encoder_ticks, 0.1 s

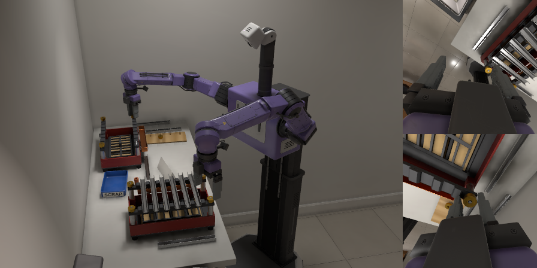R joints 122 94 69 81 -51 -124 18, 395 -643 1037, 0 0 -100, 19 -98 0, 34. L joints 141 18 17 64 5 -97 36, 601 301 1162, 0 0 -100, 0 -100 0, 94. Torso joints 782. Base. Camera 1298 1228 1975, -52 -72 -46, -81 59 -1
3433,3122,2828,2965,1472,639,2258,34,3651,2252,2241,2774,2105,940,2460,94,782,0,0,2048

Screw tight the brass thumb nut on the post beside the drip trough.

3449,3121,2812,2963,1472,637,1883,34,3651,2252,2241,2775,2105,940,2460,94,782,0,0,2048
